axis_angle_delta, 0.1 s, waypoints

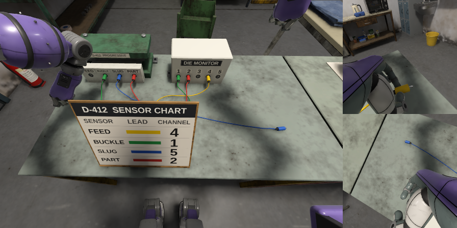R 598 -316 321, 80 -31 -51, -57 -13 -81, 16, tips 17 25 106, 17 68 108, 6 43 74, -10 40 66. L 464 412 68, 8 40 -91, 98 -19 0, 2, tips 18 -34 106, 18 -58 108, 7 -45 62, -10 -43 56. Base. Head 0 59. Camera 150 0 488, 51 0 -86, 0 -100 0

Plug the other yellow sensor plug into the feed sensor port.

right position: 0.0 0.0 0.0; gripper: 1.6; thumb: 0.0 0.0 0.0; index: 0.0 0.0 0.0; middle: 0.0 0.0 0.0; ring: 0.0 0.0 0.0
left position: 0.3 -0.1 1.1; rotation: 0.01 -0.01 -1.00 5.1; gripper: 0.0; thumb: 0.1 -1.2 -0.6; index: 0.2 1.3 -0.8; ring: 0.0 0.1 0.1
base: 0.0 0.0 0.0
